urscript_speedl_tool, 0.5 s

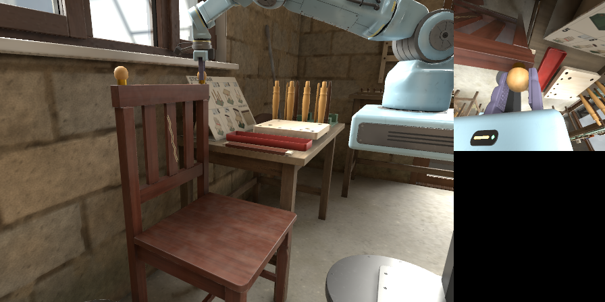R -89 -13 1036, 0 100 9, 3 -9 100, 32. Camera 892, 0 25 97, 100 -1 0

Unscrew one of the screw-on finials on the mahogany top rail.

speedl(in_tool([0.028, -0.015, -0.002, 0.00, 0.19, -2.15]), a=5)
rq_move(169)
